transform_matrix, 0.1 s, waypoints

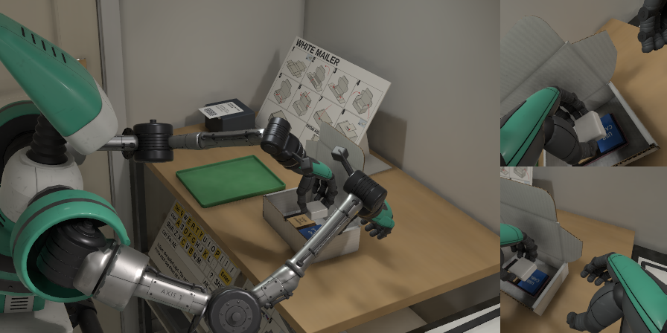R 671 -193 959, -17 48 -86, 98 18 -10, 60, tips 15 9 124, 21 85 125, 4 85 125, -13 85 122, -28 87 109. L 669 -34 919, 0 1 -100, -100 -5 0, 40, tips 14 -18 124, 21 -73 125, 4 -74 126, -13 -68 122, -28 -70 109. Base. Camera -95 -1323 1834, 37 80 -48, 91 -41 2
right matrix: -0.105 0.979 -0.172 0.671 0.859 0.177 0.480 -0.193 0.501 -0.097 -0.860 0.959; gripper: 0.060; thumb: 0.015 0.009 0.124; index: 0.021 0.085 0.125; middle: 0.004 0.085 0.125; ring: -0.013 0.085 0.122; little: -0.028 0.087 0.109
left matrix: 0.052 -0.999 0.003 0.669 -0.999 -0.052 0.006 -0.034 -0.006 -0.003 -1.000 0.919; gripper: 0.040; thumb: 0.014 -0.018 0.124; index: 0.021 -0.073 0.125; middle: 0.004 -0.074 0.126; ring: -0.013 -0.068 0.122; little: -0.028 -0.070 0.109
base: 0.000 0.000 0.000

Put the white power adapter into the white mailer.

right matrix: -0.121 0.977 -0.174 0.671 0.860 0.190 0.473 -0.193 0.495 -0.093 -0.864 0.959; gripper: 0.061
left matrix: 0.111 -0.994 0.008 0.673 -0.994 -0.111 0.002 -0.039 -0.001 -0.008 -1.000 0.887; gripper: 0.026; thumb: 0.014 -0.025 0.123; index: 0.021 -0.070 0.125; middle: 0.004 -0.071 0.124; ring: -0.013 -0.069 0.122
base: 0.000 0.000 0.001
